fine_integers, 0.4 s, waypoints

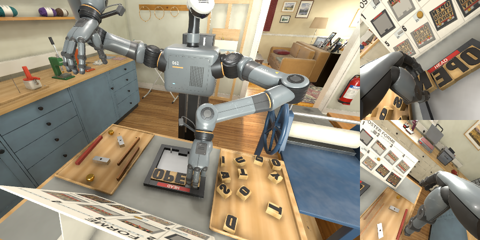R 508 -233 393, 0 0 -100, 100 0 0, 96, tips 17 -13 122, 29 106 123, 6 107 125, -18 107 121. L 573 149 60, 0 0 -100, -100 -8 0, 45, tips 17 -16 123, 26 -78 124, 6 -78 124, -13 -42 57. Base. Camera 945 201 538, -80 -23 -55, -29 96 2
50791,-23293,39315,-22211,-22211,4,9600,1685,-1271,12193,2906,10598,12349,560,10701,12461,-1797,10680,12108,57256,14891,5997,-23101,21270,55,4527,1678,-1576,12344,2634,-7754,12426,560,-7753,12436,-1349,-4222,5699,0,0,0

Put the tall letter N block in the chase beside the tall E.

50712,-23302,39371,-22215,-22214,4,9600,1682,-1267,12195,2905,10593,12351,560,10697,12462,-1797,10676,12109,57315,14699,5197,-23090,21281,46,3040,1768,-2835,12173,2537,-7088,12337,560,-7105,12232,-1325,-4143,5748,29,1,-3
